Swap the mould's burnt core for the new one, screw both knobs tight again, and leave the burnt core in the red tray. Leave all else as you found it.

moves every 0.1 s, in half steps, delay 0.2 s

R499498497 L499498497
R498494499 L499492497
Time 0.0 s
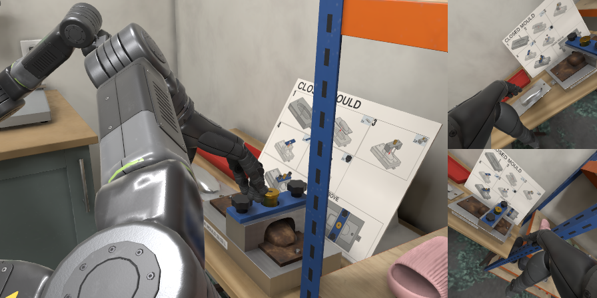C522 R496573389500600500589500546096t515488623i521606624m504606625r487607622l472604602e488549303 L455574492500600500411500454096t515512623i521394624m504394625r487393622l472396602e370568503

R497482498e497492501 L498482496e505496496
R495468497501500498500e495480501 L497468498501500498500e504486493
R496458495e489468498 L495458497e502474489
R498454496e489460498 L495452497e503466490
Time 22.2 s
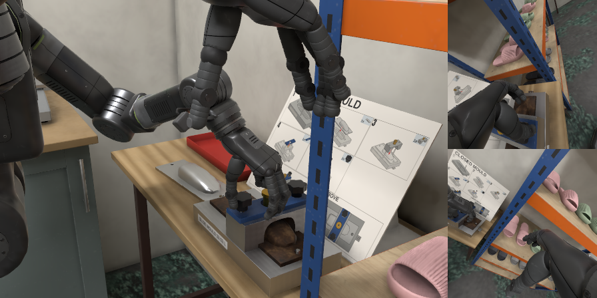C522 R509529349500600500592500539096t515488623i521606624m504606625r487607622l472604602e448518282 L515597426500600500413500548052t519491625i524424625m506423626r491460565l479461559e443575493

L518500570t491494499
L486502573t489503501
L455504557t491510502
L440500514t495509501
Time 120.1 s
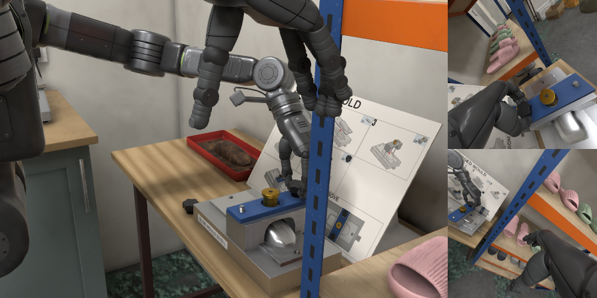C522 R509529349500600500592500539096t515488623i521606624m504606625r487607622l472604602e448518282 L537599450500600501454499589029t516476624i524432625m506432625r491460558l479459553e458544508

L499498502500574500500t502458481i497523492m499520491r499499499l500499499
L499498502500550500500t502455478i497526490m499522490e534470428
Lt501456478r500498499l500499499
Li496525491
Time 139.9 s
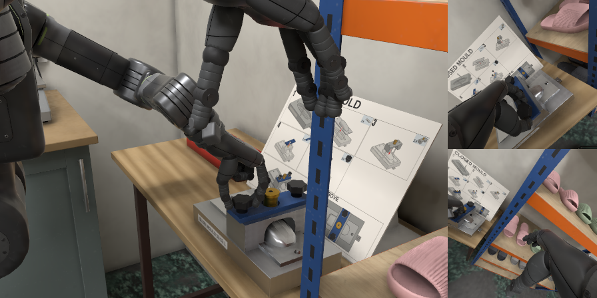C522 R509529349500600500592500539096t515488623i521606624m504606625r487607622l472604602e449518282 L509598435500600500406500467034t515479625i524431626m506430626r490460566l478461559e454559500

L499500504500610500500t505453478i497527490m499524489
L499500504499614502500r500500497e481444569
L499498504499604502500t504454477i495527490m500524489r500500497l500500498e495434552
L500498503497594500500l501500498e507432533
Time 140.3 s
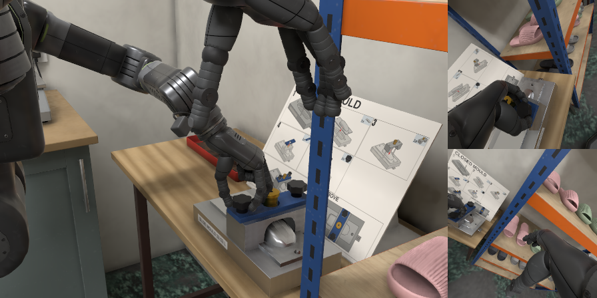C522 R509529349500600500592500540096t515488623i521606624m504606625r487607622l472604602e449518282 L509599435499600501403499526028t517476624i526433625m506432625r490460563l479461557e451553511

L499498502497586500500r500500497l501499498
L499498502498582499500i494527489r500500497l500499498
L499498502498580499500
L497498500497566500500t500454477i495528489m498523490r500499497l500500498
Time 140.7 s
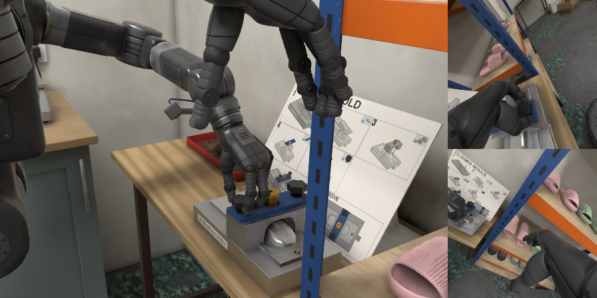C522 R510529349500600500592500539096t515488623i521606624m504606625r487607622l472604602e448518282 L509599435499600501440499580028t519475624i526432626m508432625r491460560l479460554e451540519

L496498502497538500500
Lt493455477m499520490l500499498
hold
Lt491455477r499499499
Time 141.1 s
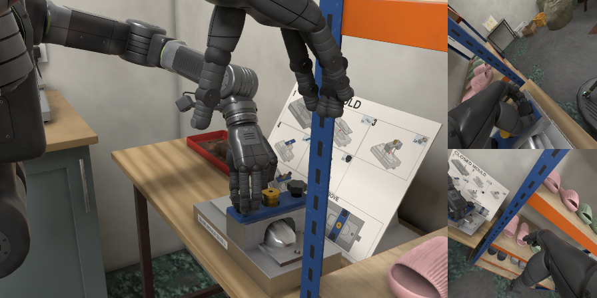C522 R510529349500600500592500539096t515488623i521606624m504606625r487607622l472604602e449518282 L510599435500600500472500596027t526475624i523432626m506434625r491459557l479460552e454539516

Lt496473491i499517495m499512495
L494496501t500497500i500502500m500501500r500500501l500501501
L494494501t501501500i500499500m500499500r501501501
Lt500501500i499498500m501499500
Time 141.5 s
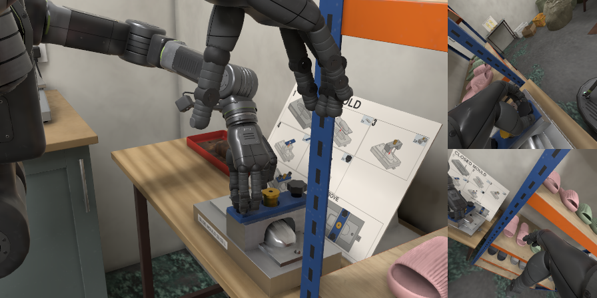C522 R510529349500600500592500540096t515488623i521606624m504606625r487607622l472604602e449518282 L510599435500600500472500596027t525475624i523432626m506434625r490458556l478459551e454539516

Lt500501499m501499499
Lt500502499i499498499m501498499
L496490502t496507500i500494500m501493500r500501502l501500502
L499470502t493506501i500494500m500491500r499501504l500500502
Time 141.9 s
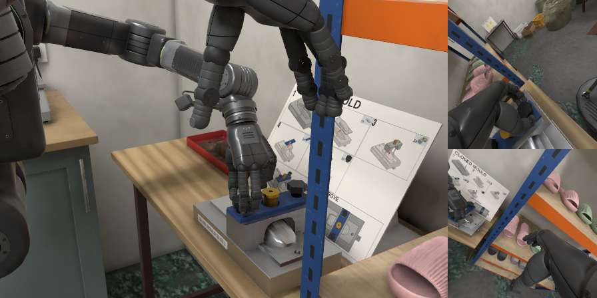C522 R510529349500600500592500540096t515488623i521606624m504606625r487607622l472604602e449518282 L509598435500600500473500596033t525478624i523429626m506431625r491459557l478460552e454539516

L491450505t492504501i501497500l501501505
L473434509t494500500m500498500r499499505l500501504
L449436516t496499500m500502500l500500503e479458537
L427450524r500499503l500500502
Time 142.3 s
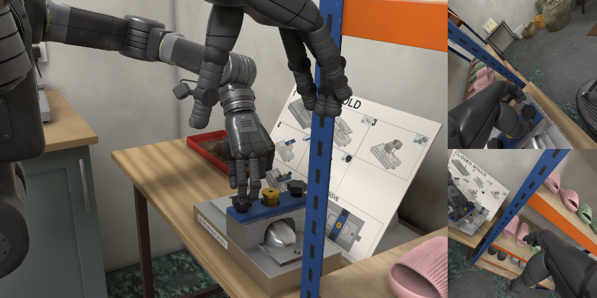C522 R509529349500600500592500540096t515488623i521606624m504606625r487607622l472604602e449518282 L508591435500600500473500596046t518484624i523424626m506422625r490460561l479461556e454537518

L414462529r500500502l500500502
L408468529r500500502
L409468528
L412472527r500500501
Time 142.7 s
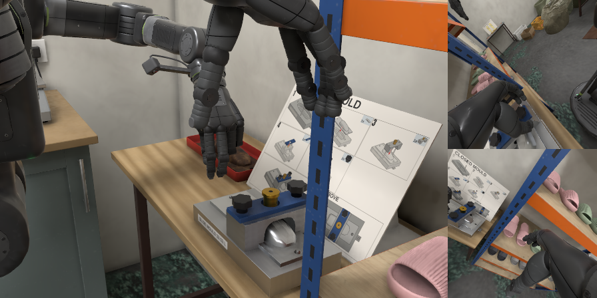C522 R509529349500600500592500540096t515488623i521606624m504606625r487607622l472604602e448518282 L493581440500600500473500596044t516483624i524424626m506424625r490460565l478461559e446530527

L423476523
L441480520
L463486514
L484492508
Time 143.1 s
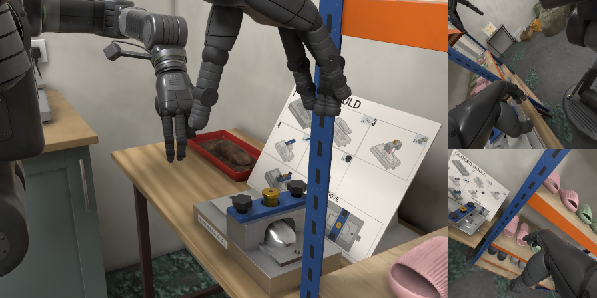C522 R509529349500600500592500540096t515488623i521606624m504606625r487607622l472604602e448518282 L476576445501600500473500596044t515483624i524424626m506424625r490460566l478461559e435527536

L496498502
hold
hold
hold
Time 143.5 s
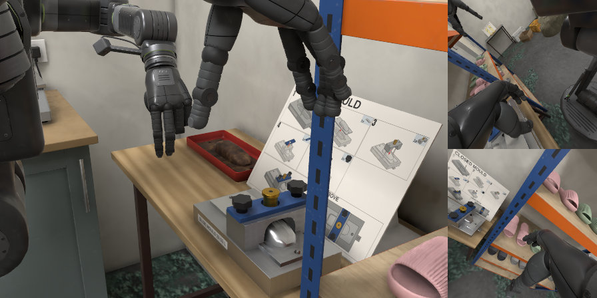C522 R509529349500600500592500539096t515488623i521606624m504606625r487607622l472604602e448518282 L472575446500600500473500596044t515483624i524424626m506424625r490460566l478461559e431526538

hold
hold
hold
hold
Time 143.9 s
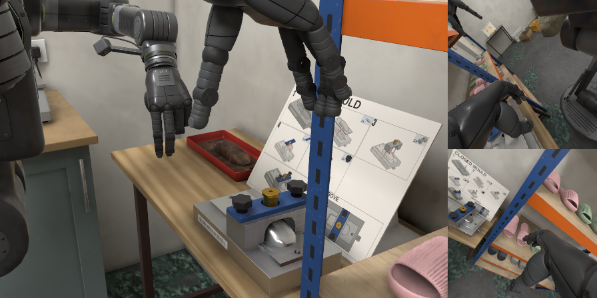C522 R509529349500600500592500540096t515488623i521606624m504606625r487607622l472604602e448518282 L472575446500600500473500596044t515483624i524424626m506424625r490460566l478461559e431526538

hold
hold
hold
hold
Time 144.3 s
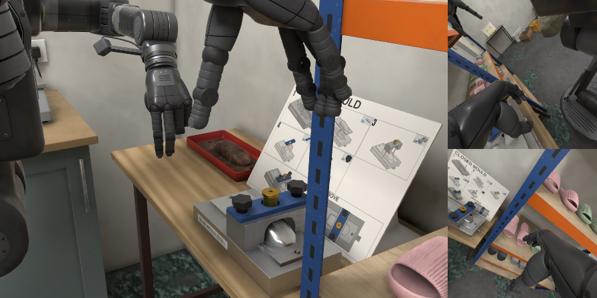C522 R509529349500600500592500540096t515488623i521606624m504606625r487607622l472604602e448518282 L472575446500600500473500596044t515483624i524424626m506424625r490460566l478461559e431526538

done
